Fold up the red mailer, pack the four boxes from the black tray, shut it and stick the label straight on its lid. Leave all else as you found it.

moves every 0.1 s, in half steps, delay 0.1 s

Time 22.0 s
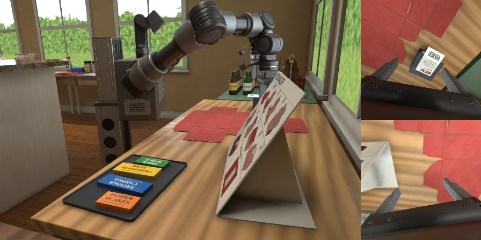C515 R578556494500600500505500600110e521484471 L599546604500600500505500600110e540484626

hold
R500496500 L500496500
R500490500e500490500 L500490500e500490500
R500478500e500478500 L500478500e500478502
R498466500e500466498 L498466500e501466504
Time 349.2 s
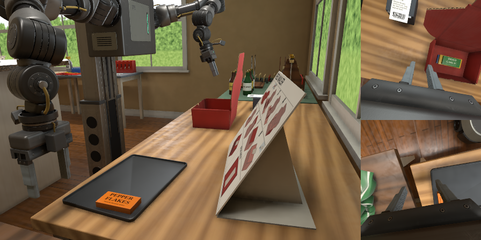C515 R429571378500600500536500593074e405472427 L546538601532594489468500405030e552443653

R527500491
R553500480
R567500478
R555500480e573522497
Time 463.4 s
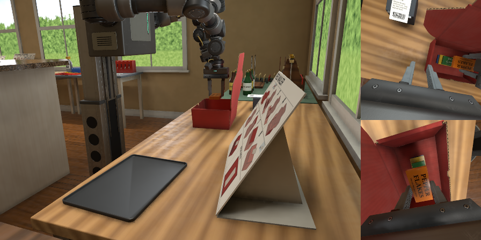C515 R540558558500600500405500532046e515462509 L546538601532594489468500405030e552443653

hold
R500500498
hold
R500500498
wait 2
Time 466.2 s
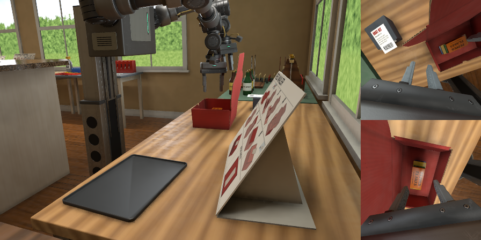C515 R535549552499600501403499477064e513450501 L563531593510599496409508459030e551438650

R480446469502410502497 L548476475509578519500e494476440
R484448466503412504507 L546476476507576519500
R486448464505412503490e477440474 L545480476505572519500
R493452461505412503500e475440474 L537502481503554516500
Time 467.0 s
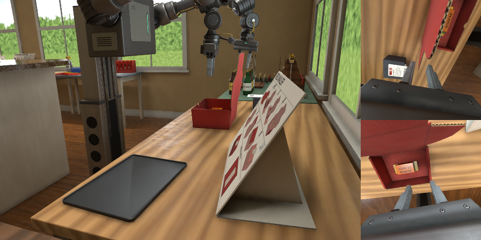C515 R532530537494600502490502401041e504429490 L577529587490599503406489532030e549436631

R532478450506412501493e485470495
R536486449506410501500
R540490450508408501496
R540492452508410501500e501508492
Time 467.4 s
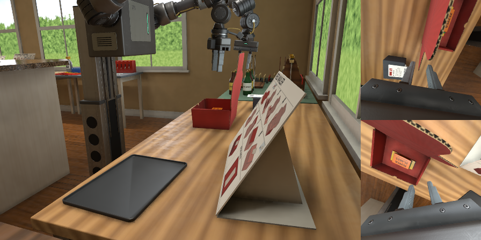C515 R539526527492600503548506413030e502424490 L577529586490599503406489532030e549436631

R542492452508412499500e504520487 L500500502
R542496452508418499500e506522491
R544502452508426499500e510524498
R537518459504452499500e514532500
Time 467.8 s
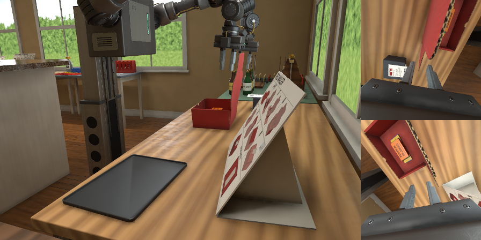C515 R547525517490599504588510454030e503428488 L577529586490599503406489532030e549436631

R527532471502480500500e516542497
R514526485
hold
hold
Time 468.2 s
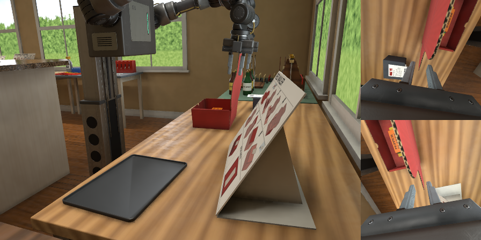C515 R552529512490599504594511468030e505434487 L577529587490599503406489532030e549436631

hold
R500498500
R500502500 L500504500
R500518500 L498518500
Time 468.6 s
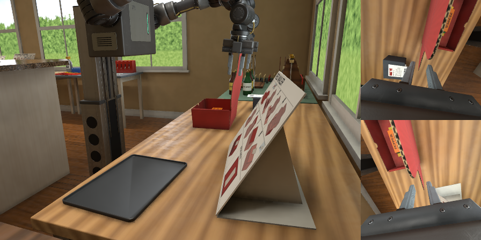C515 R552529512490599504594511468030e505434488 L577529587490599503406489532030e549436631

R496536501500498500488 L494536503500500500488
R494546503 L492546503
R494544503 L494546503
R498528502 L496530501
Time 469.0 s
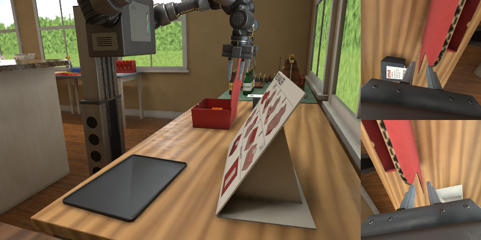C515 R551536513490599504594511469018e507439487 L576536587490599503406489532018e551441632

R498512500
hold
R498498500500500498482 L500498500500498498482
L500498500
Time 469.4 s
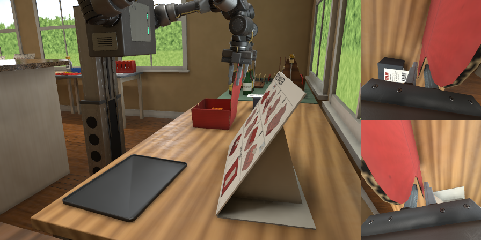C515 R551539513490599504594511469011e507440487 L576539587490599503406489532011e551442632

R500500500500500500500 L500500500500500500500
hold
hold
hold
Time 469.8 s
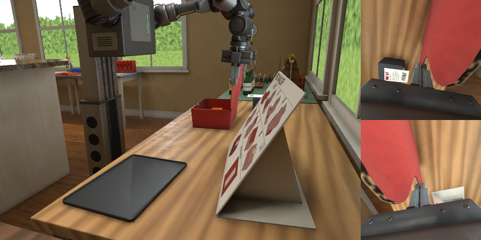C515 R551539513490599504594510469002e507440487 L576539587490599503406490532002e551442632

hold
hold
hold
R498500502
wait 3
R487498506496534501500 L486498502504466499500
R476496512492570501500 L474496504506430497500
R469496522492590501500 L464496502507410495500
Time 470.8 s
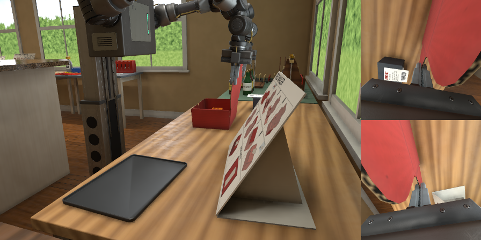C515 R550538513491600503589510456002e506440484 L575539587491600503402490518002e552443634

R470496526492592499500 L461496499507408495500
R473498529492592499500 L460498493505408495500
R479498532491592497500 L463500488505410493500
R484500533493592497500 L464500482503408493500e500500500
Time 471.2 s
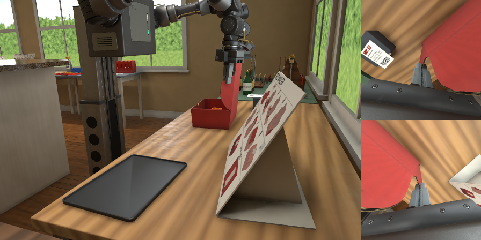C515 R544538518494600502546505412002e505444481 L568538587494600502410495457002e553446639

R486500535495590495500 L466502480501410492500e497490496
R486502537496590490500 L466502478498412488500
R485506539495586485500e506504511 L464506478493418485500
R478510536496570474500e505488515 L461512487488432478500
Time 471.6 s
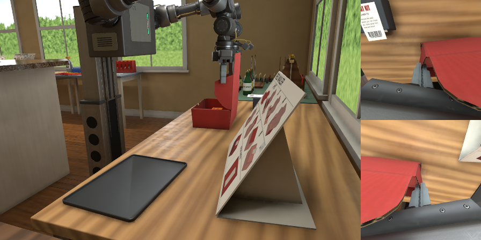C515 R541538525500600500487500401002e506447481 L561538583501600500451500413002e553446639

R469516532494550467500e505488515 L457518495484450468500
R460522525491526461500 L454522506483474462500
R457524520489508459500 L455526510485492460500e501510484
R460530513485496458500e524500569 L460532515486504458500e496502452
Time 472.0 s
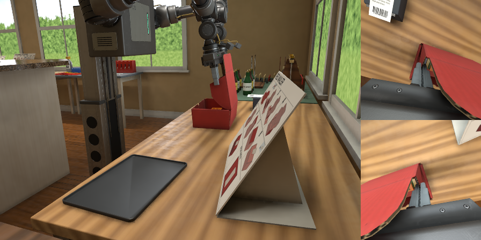C515 R535542530523597492458503409002e508446485 L553542583523597493478498402002e553449639

R461534511483492458500e533498606 L464534516488508455500e492508422
R463536511481490459500e537502652 L464538516490510455500e480514374
R467534508481492463500e532524673 L468538516493508461500e458518331
R479524506488494476500e519526629 L479526508496506474500e460512365
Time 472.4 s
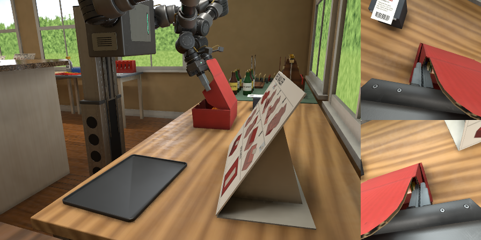C515 R528548532551585483463503407002e514447512 L546548586551584483473497404002e549451616

R490510502494496491500
hold
hold
hold
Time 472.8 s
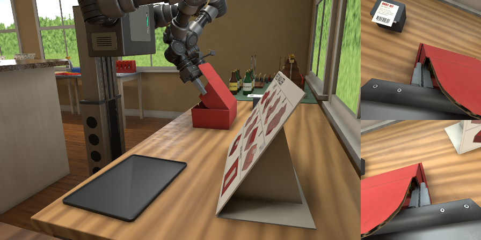C515 R526550533557580481465502406002e515449519 L544550586557580481471498404002e546451608

L502502500500500500515
L502502500500500500514
hold
hold
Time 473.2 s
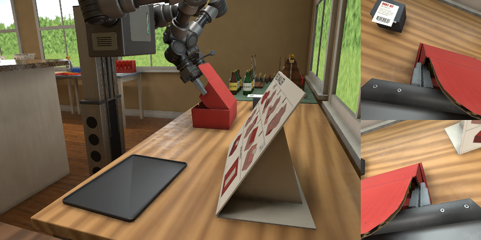C515 R526550533557580481465502406002e515449519 L544550586557580481471498404014e546451608

hold
hold
L490494504503500506500e501484508
L475484508504502513500e501462518
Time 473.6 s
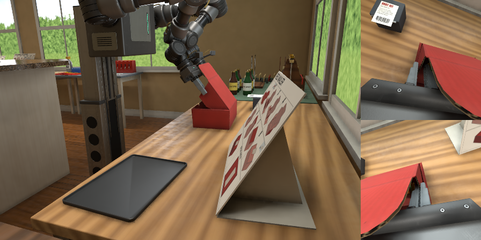C515 R526550533557580481465502406002e515449519 L544550586557580481471498404016e546451608

L464478512505502519500
L456482514505500519500
L467492520499498516500
L486500527484496515500
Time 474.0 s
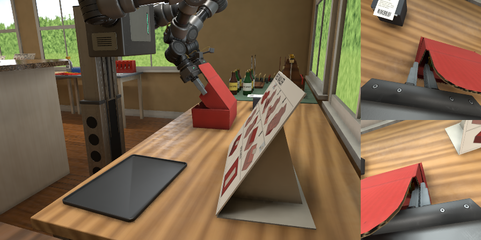C515 R526550533557580481465502406002e515449519 L537547589547586483471498404016e547444613

L501506528468494516500
L505514517459490519500
L504516510455490522500e511608762
L503512506454488526500e471622775
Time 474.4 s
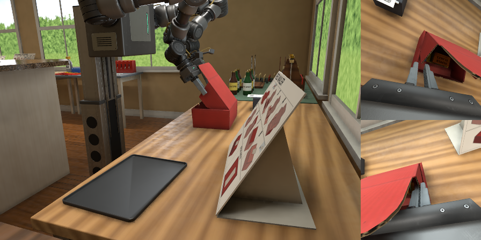C515 R526550533557580481466502406002e515449519 L536549593538586467477474406016e554457652

L505500505450488527500e429624768
L506486509450488529500
L506476511451490533500
L507470505450492537500
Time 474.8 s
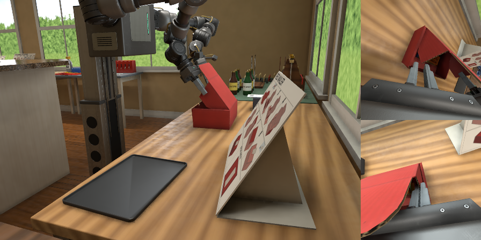C515 R526550533557580481466502406002e515449518 L537549594526579444493443418016e539475694

L506470501452494539507
L508470501454496540500
L509468503457498542511
L509468503459498546500
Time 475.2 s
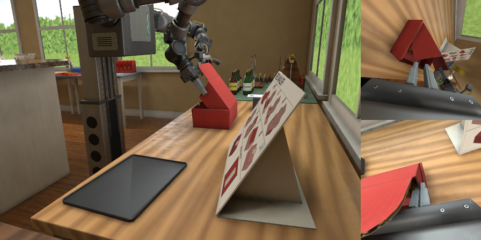C515 R526550533557580481466502406002e515449519 L538543595509562422515422439027e527478709

L509468503462500547504
L509470503462504549500
L509470503464506549504
L507468503466508551500
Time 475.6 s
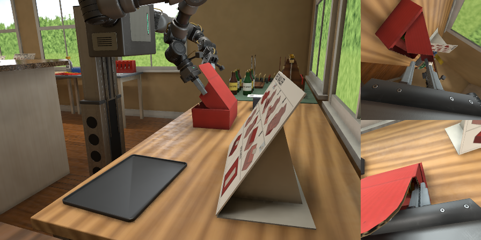C515 R526550533557580481466502406002e515449519 L540537595492540409541418461035e524481712

L507468503470510550500
L507468505470514550500
L506468501472516548500e513526480
L502472489477514541500
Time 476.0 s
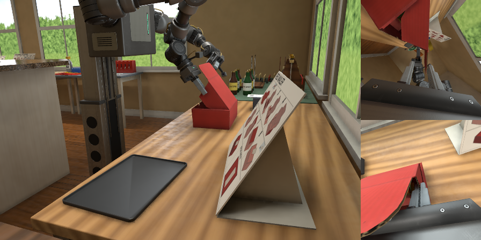C515 R526550533557580481465502406002e515449519 L542530596476514404565429473035e525486709

L499478480485512531500
L497488482493506517500
L499496492497502507500
hold
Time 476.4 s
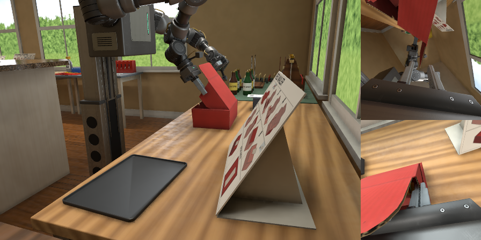C515 R526550533557580481466502406002e515449519 L542527594468500405576440474035e527489706

hold
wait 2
L500498498
hold
L500498498
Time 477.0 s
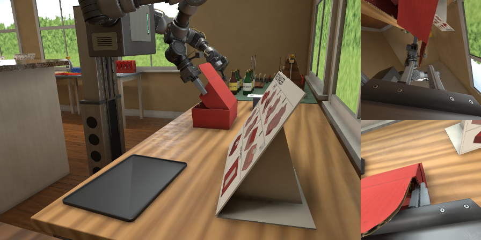C515 R526550533557580480466502406002e515449519 L541526594468500405576440474035e527489706

hold
L500500498
hold
L500500498500500500496
L498500488
L493500471500502498489
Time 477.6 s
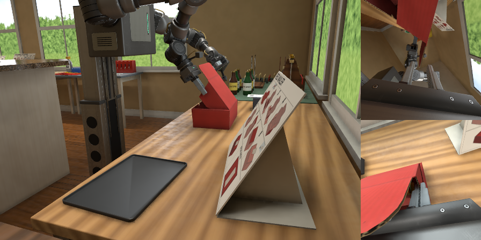C515 R526550533557580480465501406002e515449519 L541526593468500405576440474031e527490705

L488500455
L485498452500502498500
L488498464
hold
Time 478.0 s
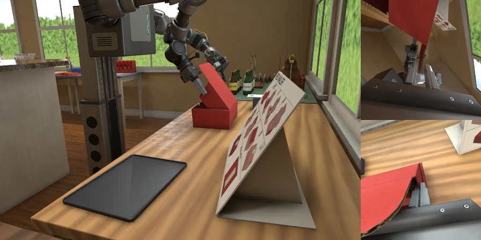C515 R526550533557580481466502406002e515449519 L539526585467500406575439473020e530492701

hold
L500500500500500498480
hold
hold
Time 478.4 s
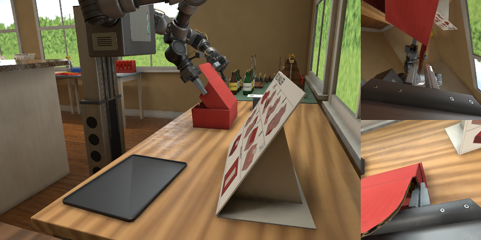C515 R526550533557580480465502406002e515449519 L539526584467500406574438474015e531492700

hold
L500500500
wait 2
R500500500502500498515
R500500500502500498514
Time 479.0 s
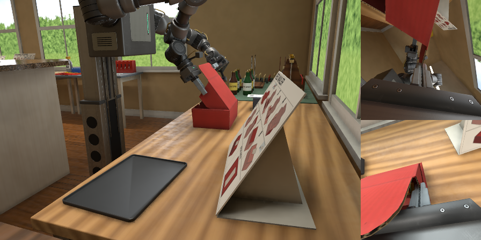C515 R526550533557580480465502406002e515449519 L539526584467500406574438474002e530492700

hold
hold
hold
R500500498500500500500
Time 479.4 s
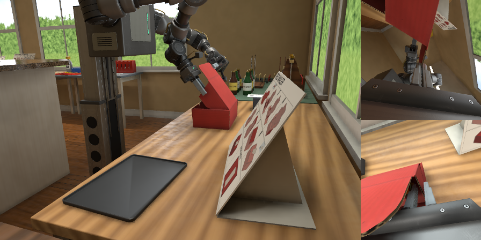C515 R526550533557580481465502406016e515449519 L539526584467500406574438474002e530492700

R496498501500500502500
R483488505504500510500
R468478512507500517500
R460480513507500519500
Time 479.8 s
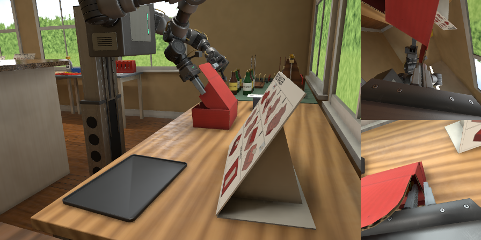C515 R523548534553583483465502406016e514446516 L539526584467500406574438474002e530492700

R457486510507500517500
R459484489512508510500
R466478469521518504500
R485482460535534504500
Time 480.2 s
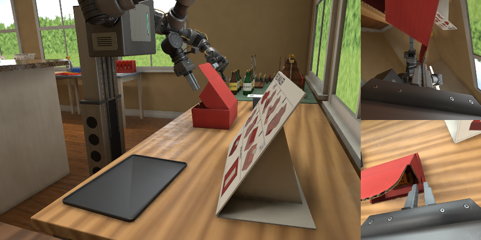C515 R515545533545588488460508409016e513441508 L539526584467500406574438474002e531492700

R503492459546548508496
R517504458551556511500
R522512462551556513493e427536328
R521522468549556516500
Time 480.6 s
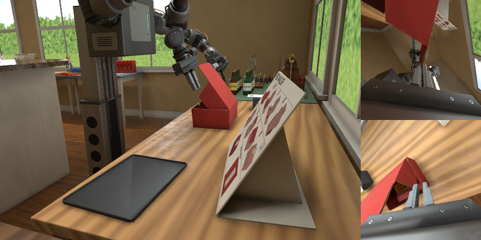C515 R517545525537593502430530435007e502444474 L539526584467500406574438474002e530492701

R520528476548556518493
R522536486545558523500
R524540498543558525500
R524542508541556527500
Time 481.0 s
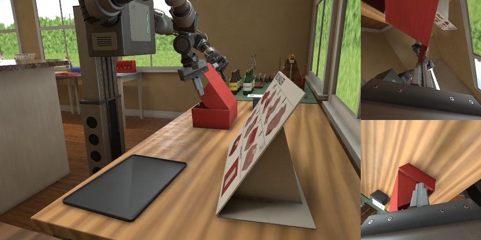C515 R522551522528594519408531477000e491456456 L539526584467500406574438474002e530492700

R523540514540556530500
R521540517538556532500e487548484
R520542519536554532500
R516544524527542528500
